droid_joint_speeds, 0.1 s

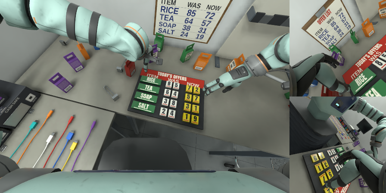R joints 77 103 -77 127 151 -66 -53, 343 -269 145, 0 -1 -100, -12 99 -1, 59, tips 13 3 105, 18 76 105, 4 75 105. L joints 112 42 -98 113 76 -70 116, 489 -16 139, 2 -7 -100, -97 25 -4, 60, tips 13 -2 105, 18 -75 106, 4 -75 105. Torso joints 222. Base. Head 0 54. Camera 142 -2 504, 45 0 -89, 0 -100 0

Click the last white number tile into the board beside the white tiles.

[-0.07, 0.44, 0.06, 0.54, -0.86, 1.01, 1.24, 0.26, 0.000, 0.000, 0.000, 0.000, 0.000, 0.000, 0.000, 0.000, 0.000, -0.07, 0.84, -0.06, 0.40, -0.03, 0.15, -0.56, 0.25, 0.000, 0.000, 0.000, 0.000, 0.000, 0.000, 0.000, 0.000, 0.000, 0.000, 0.000, 0.000, 0.00, 0.00, 0.00]
